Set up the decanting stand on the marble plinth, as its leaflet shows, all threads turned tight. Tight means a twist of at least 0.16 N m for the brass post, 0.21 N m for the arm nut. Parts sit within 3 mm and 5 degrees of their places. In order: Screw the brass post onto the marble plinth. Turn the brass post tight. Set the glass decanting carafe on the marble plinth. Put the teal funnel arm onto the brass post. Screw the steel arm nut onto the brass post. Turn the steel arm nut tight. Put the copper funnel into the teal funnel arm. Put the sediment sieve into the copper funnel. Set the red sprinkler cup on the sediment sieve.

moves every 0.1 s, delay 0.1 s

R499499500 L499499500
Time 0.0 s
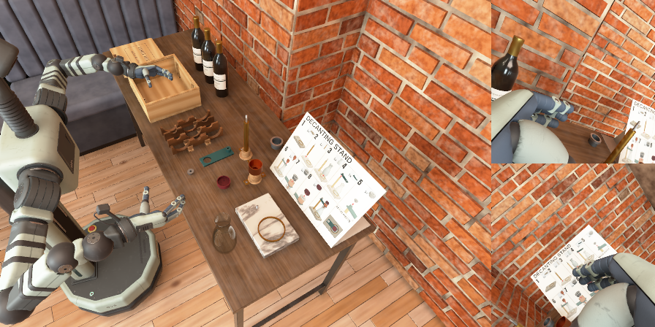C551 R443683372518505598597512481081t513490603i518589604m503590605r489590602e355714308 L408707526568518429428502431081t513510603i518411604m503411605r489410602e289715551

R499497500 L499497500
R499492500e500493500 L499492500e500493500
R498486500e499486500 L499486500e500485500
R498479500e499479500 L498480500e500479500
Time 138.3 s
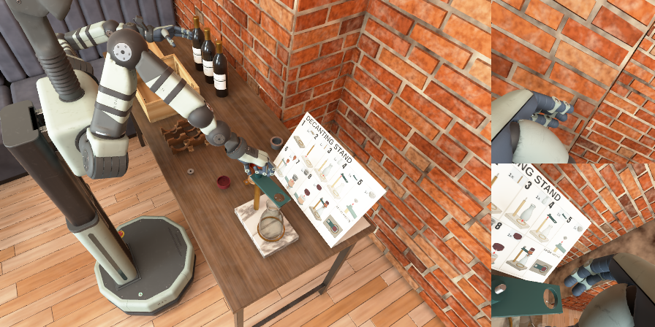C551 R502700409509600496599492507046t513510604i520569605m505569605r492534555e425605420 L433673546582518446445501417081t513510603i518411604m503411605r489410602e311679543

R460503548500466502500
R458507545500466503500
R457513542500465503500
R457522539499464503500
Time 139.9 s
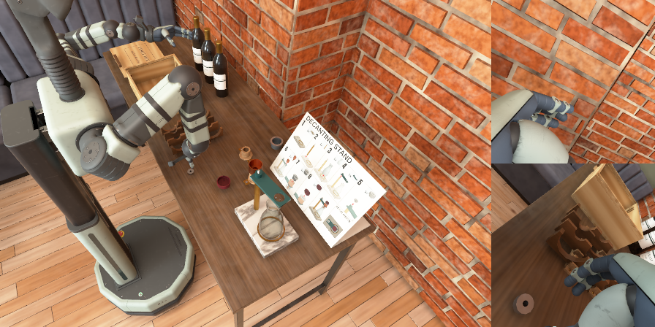C551 R438753457501600500461500592046t513510604i520569605m505569605r492534555e455637431 L433673546582518446445501417081t513510603i518411604m503411605r489410602e311680543

R488514504500490500500e504514504
R494506501500496500500e502507501
Re500502501
R500500499500500500500
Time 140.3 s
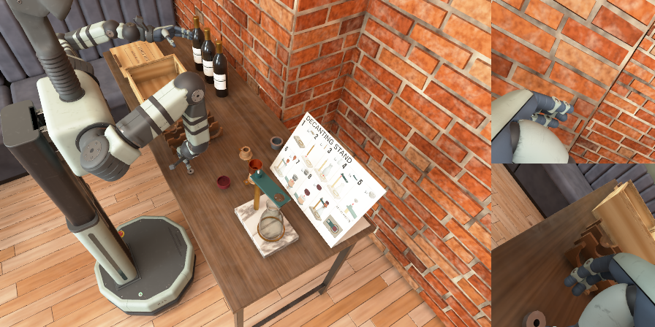C551 R433759459500600500450500586046t513510604i520569605m505569605r492534555e457644434 L433673546582518446445501417081t513510603i518411604m503411605r489410602e311680543

hold
hold
R502504499
R503510499
R505518500
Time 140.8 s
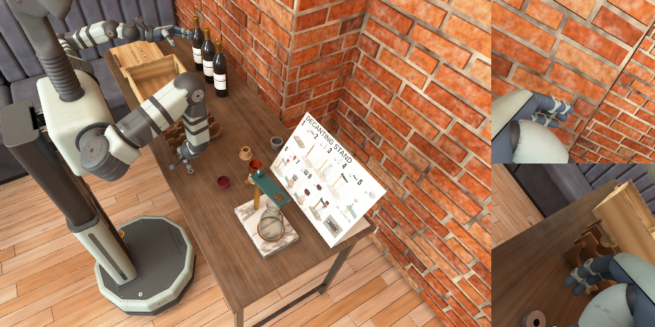C551 R434759459500600500450500586046t513510604i520569605m505569605r492534555e457644434 L433672546582518446445501417081t513510603i518411604m503411605r489410602e311680543

R507525502
R505525502
R502521500
R501516499
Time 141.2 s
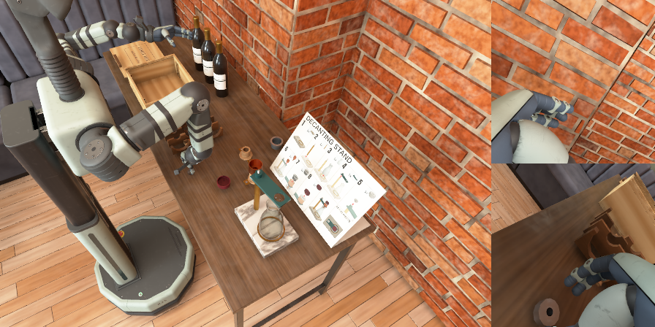C551 R436770460500600500450500587046t513510604i520569605m505569605r492534555e460656435 L433673546582518446445501417081t513510603i518411604m503411605r489410602e311679543

R500511499
R500505499
hold
hold
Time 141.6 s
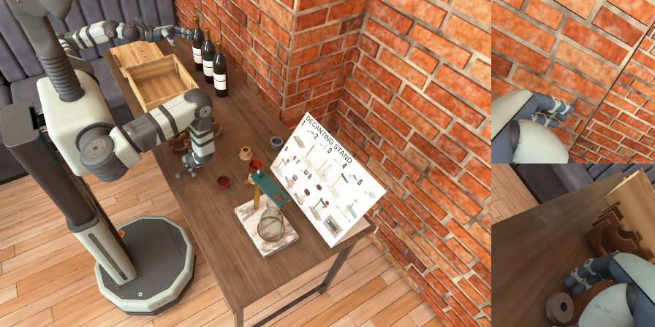C551 R437774460500600500450500587046t513510604i520569605m505569605r492534555e461659435 L433672546582518446445501417081t513510603i518411604m503411605r489410602e311680543

R499500499
hold
Rt500504500i500496500m500497500
Rt500505500i500495500m500495500
Rt500505500i500495500
Rt500504500i500495500m500496500
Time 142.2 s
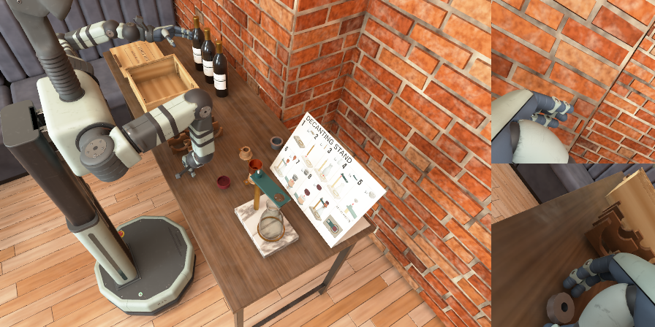C551 R436774460500600500450500587039t513513604i520565605m505565605r492534555e461659435 L433672546582518446445501417081t513510603i518411604m503411605r489410602e311680543

Rt499504500i500495500m500496500
Ri500495500m500496500
Rt500504500i500495500m500496500
Rt500504500i500495500m500496500
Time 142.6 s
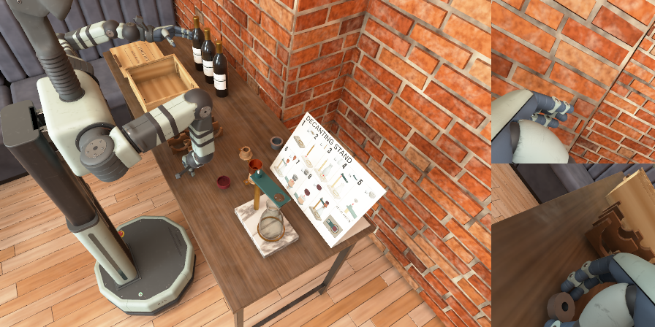C551 R436774460500600500450500587030t512517604i520559605m505560605r492534555e461659435 L433672546582518446445501417081t513510603i518411604m503411605r489410602e311680543

Rt500504500i500495500m500496500
Rt500504500i500495500m500496500
Rt500499500i499500500m500496500
Rm500496500
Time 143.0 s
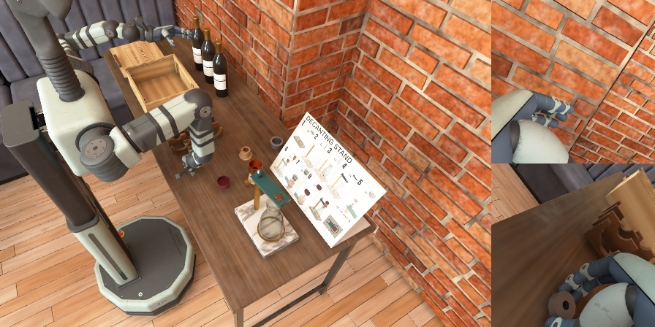C551 R436774460500600500450500587023t512519605i520555606m505555605r492534555e461659435 L433672546582518446445501417081t513510603i518411604m503411605r489410602e311680543

Ri500501500m500498500
Rt501508499i500495499
Rt501513498i500493499m500498499r500500498
Rt500509498i500495499m500499499
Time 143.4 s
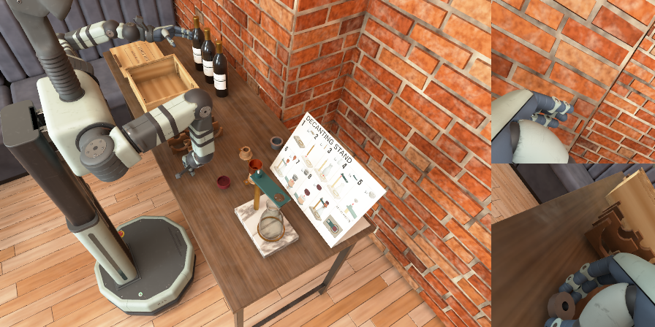C551 R436774460500600500450500587023t513519604i520555605m505554605r492534555e461659435 L433673546582518446445501417081t513510603i518411604m503411605r489410602e311680543

Rt500509499i499495499m500498499r500500497
Rt501509498m500496498
R500497499t501510498i499494498r500500498
R500493498t501512497i499492498m500494498r500500498
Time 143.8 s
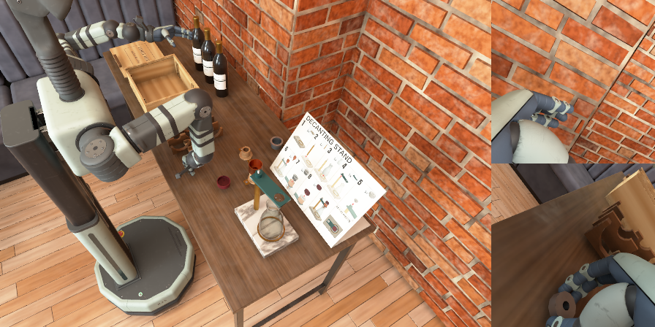C551 R436774460500600500450500587021t512521605i520555606m505555605r492534552e461659435 L433672546582518446445501417081t513510603i518411604m503411605r489410602e311680543

R500486498r500500498
R500477498r500500498
R499475499t502513497r500500498
R499480499r500501498
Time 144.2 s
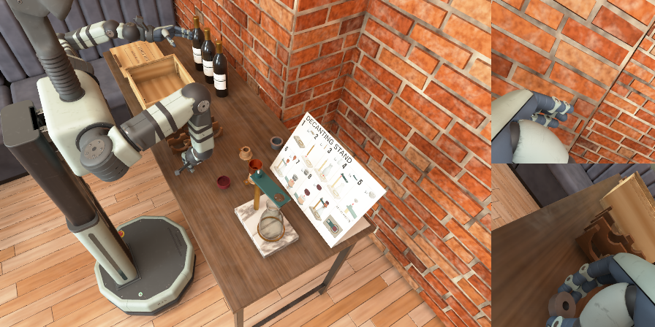C551 R437767460500600500450500587021t512521605i520554606m506554605r492534550e460653434 L433673546582518446445501417081t513510603i518411604m503411605r489410602e311680543

R499488499
R500494499r500501499
Rt502514497r500501499
Ri498492498m499494498
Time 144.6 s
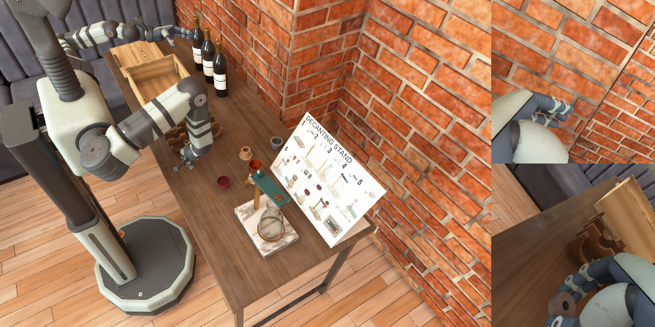C551 R436763460500600500450500586021t512521605i520554606m506554605r492535548e459648434 L433672546582518446445502417081t513510603i518411604m503411605r489410602e311680543

Rt502514496r500501499
R500496498500498500500t502515496
R503491496500495500500i499491497
R507480493500490500500m500493498
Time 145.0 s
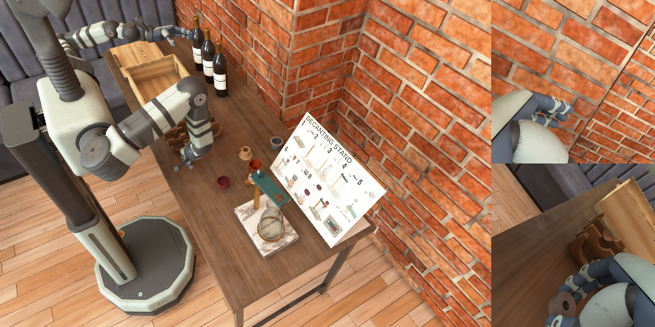C551 R437762460500600500448500585020t513521605i520554606m505554605r492536547e458647434 L433673546582518446445501417081t513510603i518411604m503411605r489410602e311680543

R511467490499484500500t501515496
R515455487499479500500
R517448485499476500500
R518445485499474501500
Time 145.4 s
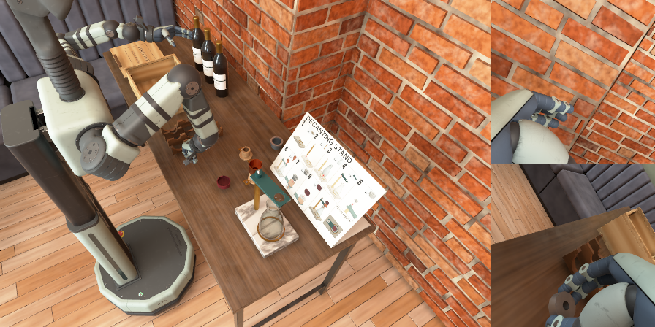C551 R442747456500600500428500570020t513521605i520554606m505554605r492536547e455635430 L433673546582518446445501417081t513510603i518411604m503411605r489410602e311680543

R518445485499473501500
R519445485499473500500
R519446485499473500500
R522449482498472500500
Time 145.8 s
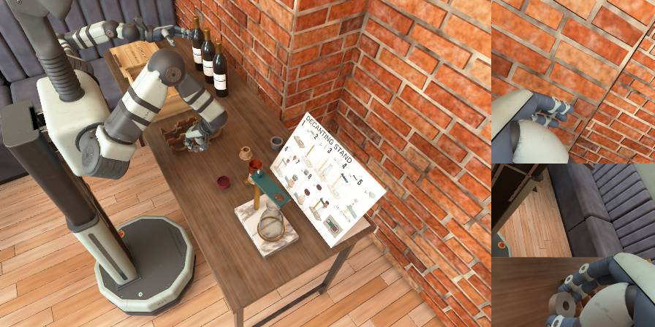C551 R451721450500600500405500533020t513521605i520554606m505554605r492536547e446618422 L433672546582518446445502417081t513510603i518411604m503411605r489410602e311680543

R528454477498471500500
R536466472499470500500
R542480468499470500500
R546491465498471500500
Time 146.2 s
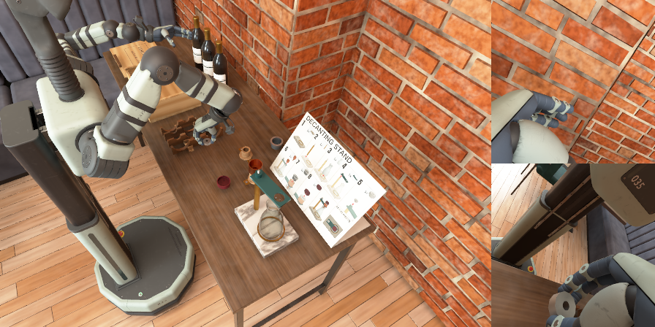C551 R464707442501600501400501495020t513521605i520554606m505554605r492536547e446615418 L433672546582518446445502417081t513510603i518411604m503411605r489410602e311680543

R547496465498472500500
R546499465499473500500
R545499465499473500500
R544499466499474500500
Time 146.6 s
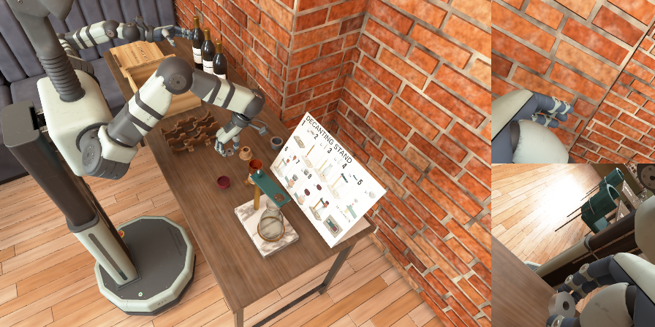C551 R484706428500600500410501456020t513521605i520554606m505554605r492536547e453622418 L433673546582518446445501417081t513510603i518411604m503411605r489410602e311680543

R541500469499476500500
R533500474499481500500
R522500482499487499500
R512500490500493499500
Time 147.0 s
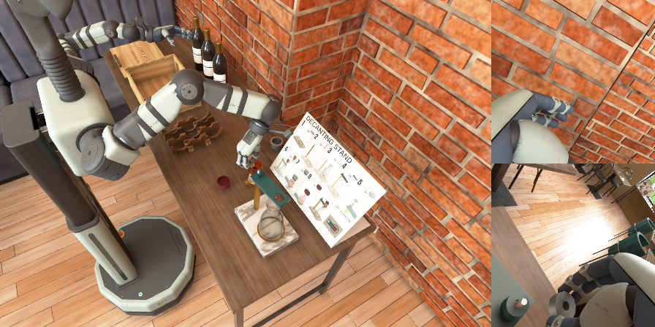C551 R500706416500600500428500431020t513521605i520554606m505554605r492536547e460630418 L433673546582518446445501417081t513510603i518411604m503411605r489410602e311680543

R504499496500497499500
hold
R498500499
hold
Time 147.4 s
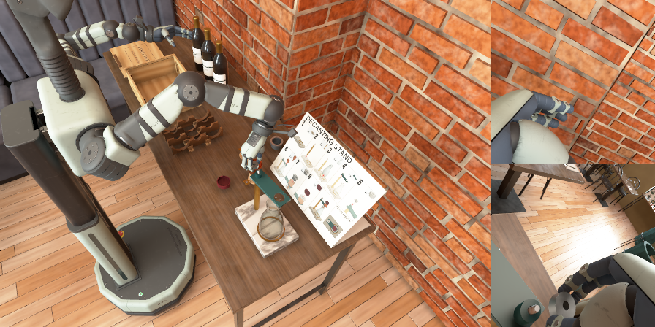C551 R503706415501600500431501428020t513521605i520554606m505554605r492536547e461632419 L433672546582518446445502417081t513510603i518411604m503411605r489410602e311680543

hold
R503499497501500501500
R506499496501500502500
R508501496501500503500
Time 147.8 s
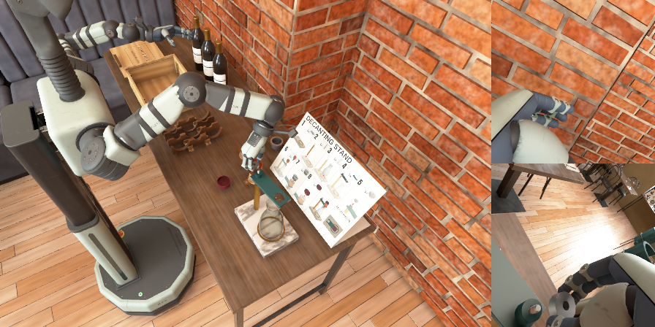C551 R504706415499600501431500427020t513521605i520554606m505554605r492536547e463633416 L433673546582518446445501417081t513510603i518411604m503411605r489410602e311680543

R507504496
R505505497501500501500
R501505498
R499503499
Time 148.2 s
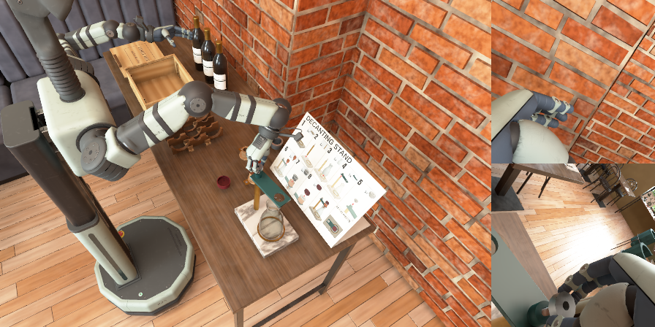C551 R506708414497600502431499428020t513521605i520554606m505554605r492536547e465635413 L433672546582518446445502417081t513510603i518411604m503411605r489410602e311680543

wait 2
R499500498
hold
R499501498
R500502498
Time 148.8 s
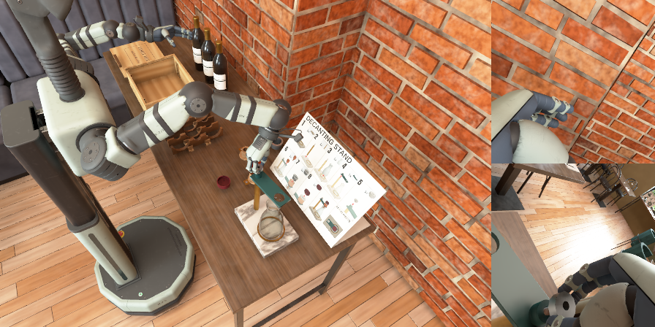C551 R506709414497600502431499427020t513521605i520554606m505554605r492536547e465636413 L433672546582518446445502417081t513510603i518411604m503411605r489410602e311680543

R500504498
R499505499
R499505499
R499504498
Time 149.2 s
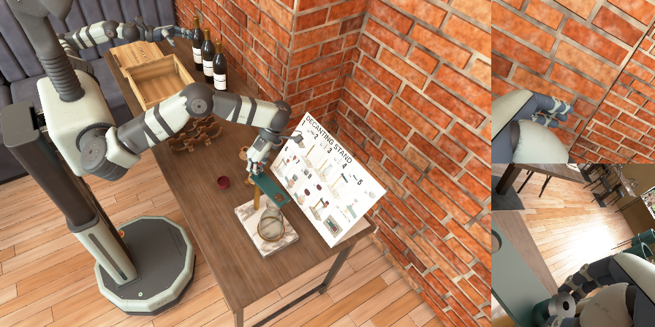C551 R507710414497600502431499427020t512521605i520554606m505554605r492536547e466637413 L433672546582518446445501417081t513510603i518411604m503411605r489410602e311680543

hold
R499500498
hold
hold
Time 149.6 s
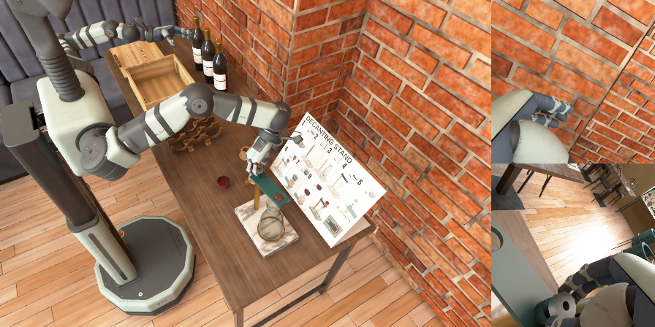C551 R506711414497600502431499428020t512521605i520553605m505554605r492536547e466637414 L433673546582518446445501417081t513510603i518411604m503411605r489410602e311680543

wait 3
R499500498500502500500
R499500498500505500500
R499500498500509500500i498491497m500493496
R499500498500515499500
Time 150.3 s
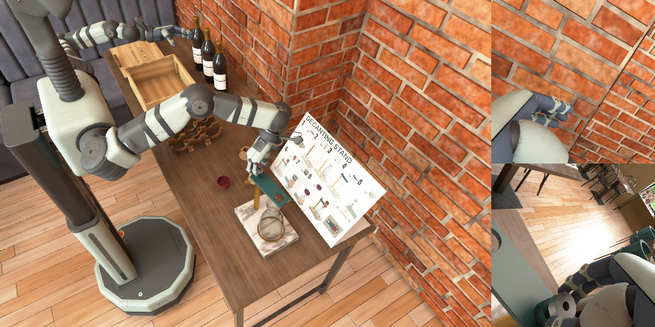C551 R507711414497600501428499431020t512521605i520553605m505554605r492536547e467637411 L433673546582518446445501417081t513510603i518411604m503411605r489410602e311680543

R499500499499528498500
R498500499499541498500
R498500498500548499500
R499500498501549499500
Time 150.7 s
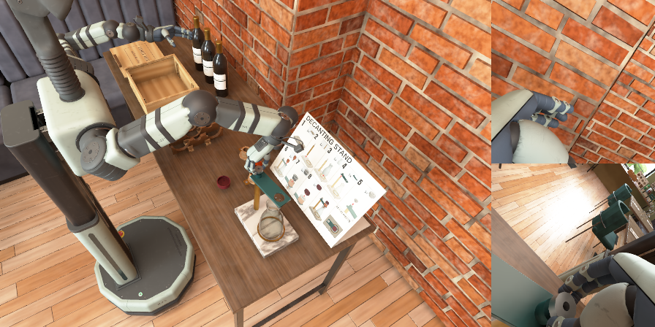C551 R506711414499600500408499462020t511521604i520553605m505554604r492536547e469636403 L433673546582518446445501417081t513510603i518411604m503411605r489410602e311680543

R499500499501549499500
R499500499501549500500
R500501499502549500500t505515496m500493498
R501501498502549499500
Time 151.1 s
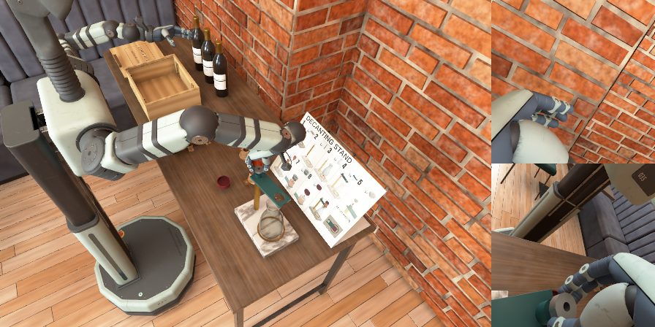C551 R506711415499600499408500539020t511521604i520553605m505554604r492536547e468633383 L433672546582518446445502417081t513510603i518411604m503411605r489410602e311680543

R500500498501549499500
R500501498501549499500
R501501498501549499500
R501501497501545500500e481490470
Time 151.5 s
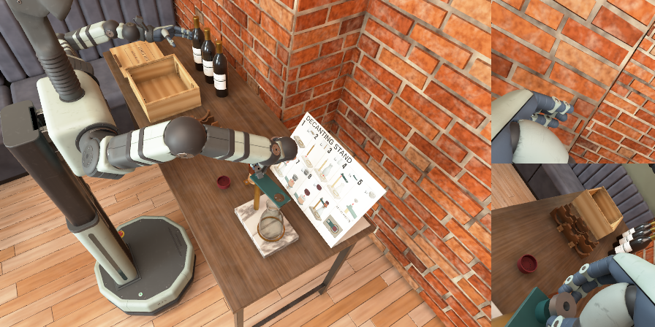C551 R506711416500600500448500586020t512521604i520553605m505554605r492536547e463628372 L433672546582518446445502417081t513510603i518411604m503411605r489410602e311680543

R500501497500529500500
R500501497500511499500
hold
R500501498500500500500
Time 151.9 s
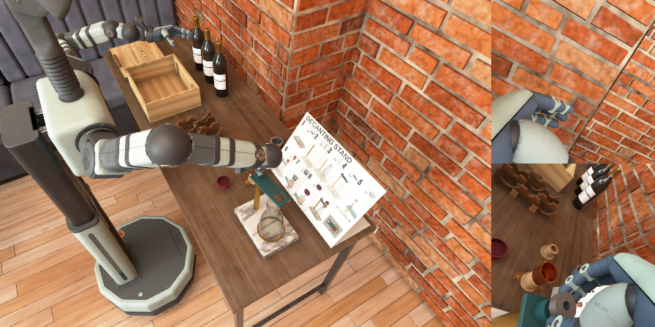C551 R507711416500600500489500599020t513521604i520554605m505554605r492536547e458625363 L433672546582518446445502417081t513510603i518411604m503411605r489410602e311679543

hold
hold
R500501498500502499500
R500501499500504499500
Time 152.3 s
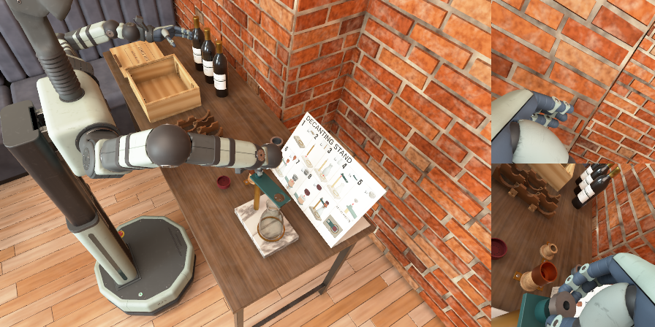C551 R507711416500600500490500600020t513521604i520554605m505554605r492536547e457625363 L433673546582518446445501417081t513510603i518411604m503411605r489410602e311680543

R500501498500508500500t501515496
R500501498500515500500
R501501498500531499500
R501501498500546499500
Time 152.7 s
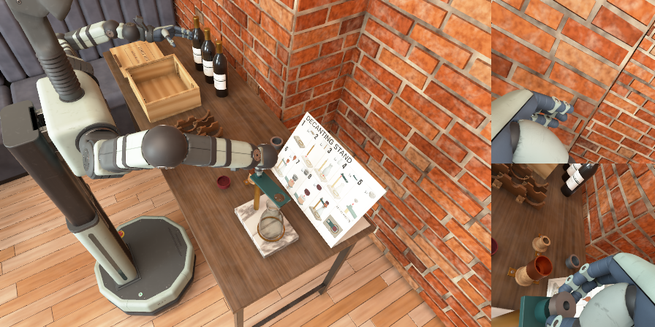C551 R507711416499600500507500600020t513521604i520554605m506554605r492536547e456624362 L433672546582518446445502417081t513510603i518411604m503411605r489410602e311680543

R501501498501553499500
R501501498501555499500
R501500498501555499500e494483520
R501500498501555499500
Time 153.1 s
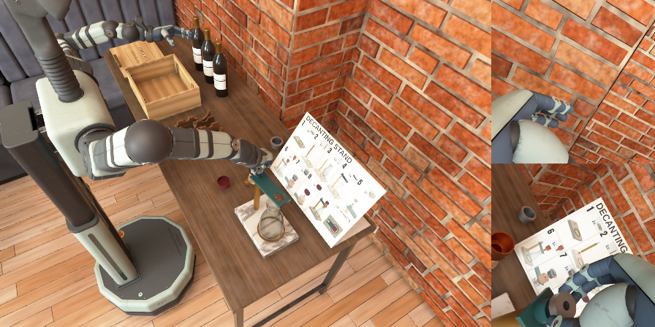C551 R507711416499600500574501568020t513521604i520554605m506554605r492536547e450618360 L433672546582518446445502417081t513510603i518411604m503411605r489410602e311679543

R500499499501554499500
R500499499501552498500
R500499499501552498500
R500498499502554499500
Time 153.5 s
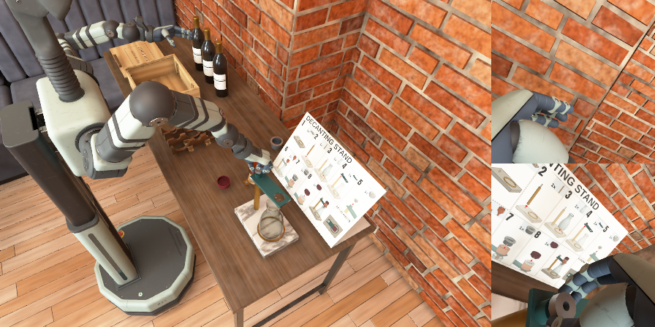C551 R507711415499600500600501497020t512521604i520553605m506554605r492536547e449611380 L433673546582518446445501417081t513510603i518411604m503411605r489410602e311679543

R499499499502555499500
R499499498502555499500
R498499498502555499500
R498499498502556500500
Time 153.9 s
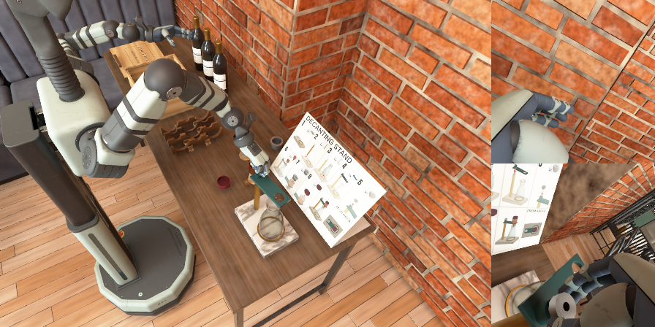C551 R507711415500600500568500427020t511521604i520553605m506554605r492536547e451613403 L433673546582518446445501417081t513510603i518411604m503411605r489410602e311679543

R497499499502555500500
R497500499502555500500e513533534
R497500499502554500500e509534537
R497499500502554500500e509538534
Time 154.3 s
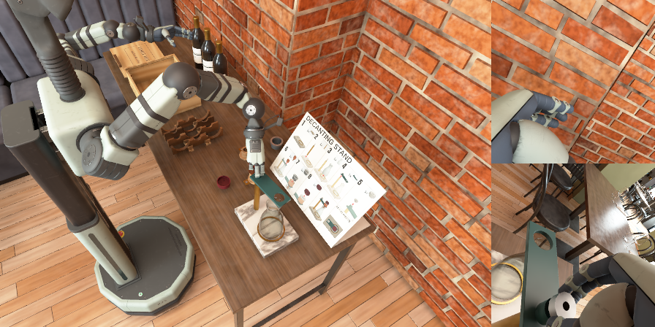C551 R507711414500600500485500401020t512521604i520553605m506554605r492536547e457628421 L433673546582518446445501417081t513510603i518411604m503411605r489410602e311680543

R497500501502554500500
R498500501502553500500e514544517
R498500502502553500500e515533501
R498500501502551501500e517517484
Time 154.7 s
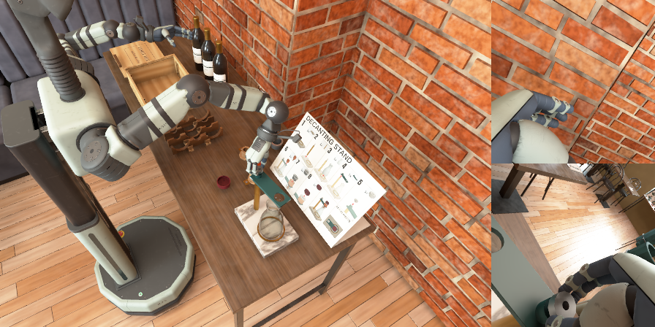C551 R507711414501600499425500434020t513521604i520554605m506554605r492536547e460641427 L433672546582518446445502417081t513510603i518411604m503411605r489410602e311680543

R498500500502535501500
R498500500
hold
hold
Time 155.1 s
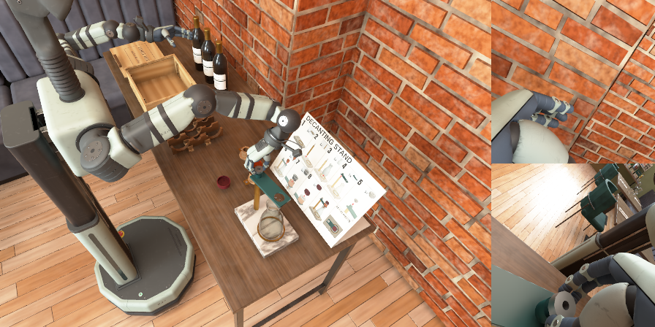C551 R507711414500600499405500469020t514521604i520554605m506554605r492536547e465645423 L433672546582518446445502417081t513510603i518411604m503411605r489410602e311680543

R498499500500500500500
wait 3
Rt500514497i499492498m500494498
Rt500506499i499496499m500497499
Rt500500499i499500500m499500500
Rt500499500i500501500m500501500
Rm500501500
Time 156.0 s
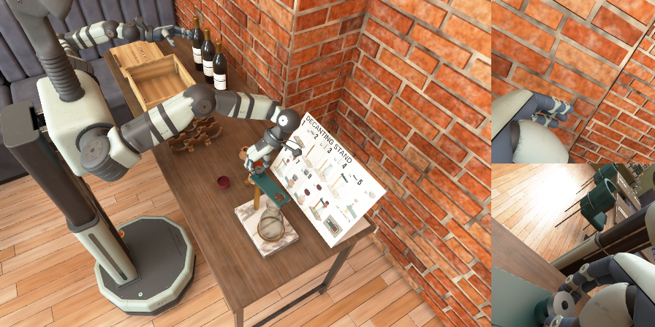C551 R507711414500600499405500470022t514520605i520554606m506554605r492536547e465645423 L433672546582518446445502417081t513510603i518411604m503411605r489410602e311680543

R499500499i500501500m500501500
Rt500499500i500502500m500502500
Rt499495500i499506500m500507500r500499501
Rt499491499i499511499m500509500r500499504
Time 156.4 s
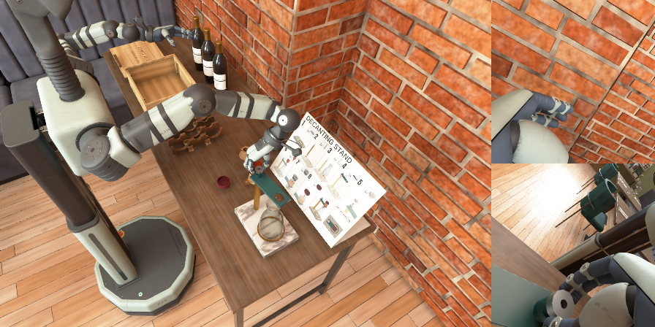C551 R507711414500600499405500469026t514518605i520557606m505556605r492536547e465645423 L433673546582518446445501417081t513510603i518411604m503411605r489410602e311680543

Rt499495499i500508499m500508500r500498505
Rt499499500i500504500r500498505
Rr500499504
Ri500499500r500500503
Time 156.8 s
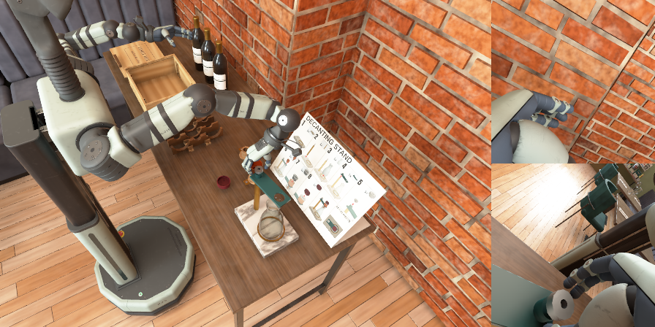C551 R506711414500600499405500469041t513512604i520566605m506565605r492534552e465645423 L433673546582518446445501417081t513510603i518411604m503411605r489410602e311680543

R499500498500494500500r500500502
R499500498500486500500e496493502
R499499499500472500500r500500501
R499499498500458500500
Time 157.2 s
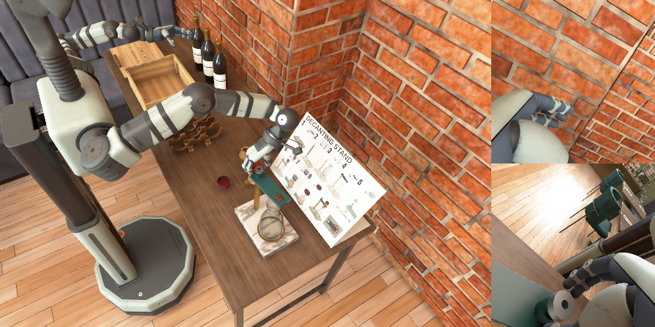C551 R507712414500600499408499460039t513513605i520565605m506565605r492534555e464643423 L433673546582518446445501417081t513510603i518411604m503411605r489410602e311680543

R499499498499449500500
R500498497498446500500
R500498497498446500500
R501499497499446499500e474465497
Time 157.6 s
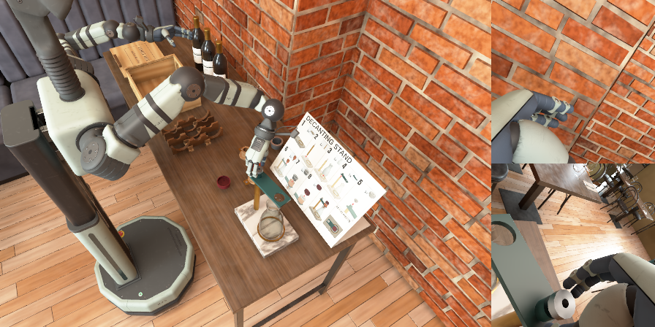C551 R507711414499600500454500411039t513513605i520565605m506565605r492534555e457632426 L433673546582518446445501417081t513510603i518411604m503411605r489410602e311680543

R502499498499447499500
R501499499499446499500
R501499499498446500500
R501499499498447500500
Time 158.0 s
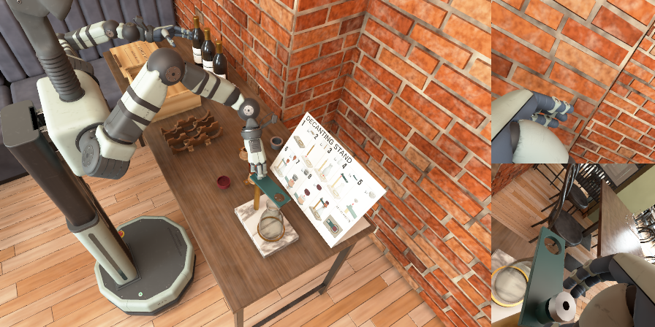C551 R507711414499600500532500405039t513513605i520565605m506565605r492534555e446618423 L433672546582518446445502417081t513510603i518411604m503411605r489410602e311680543

R502499499499447500500
R502499499499447500500
R501500499499447500500
R501500498499446500500
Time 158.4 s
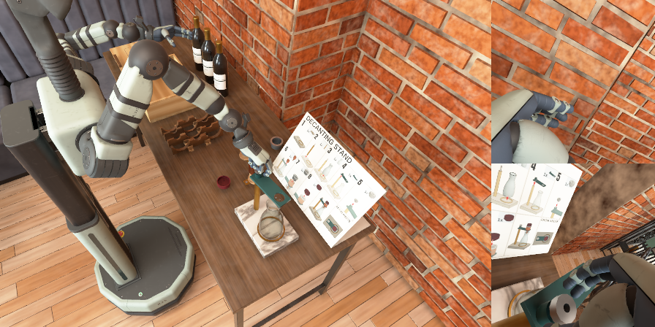C551 R507711415499600499593501464039t513513605i520565605m506565605r492534555e440608410 L433672546582518446445502417081t513510603i518411604m503411605r489410602e311679543

R501500498499446500500
R501500497499446500500
R500501497498446501500
R500501498498445501500
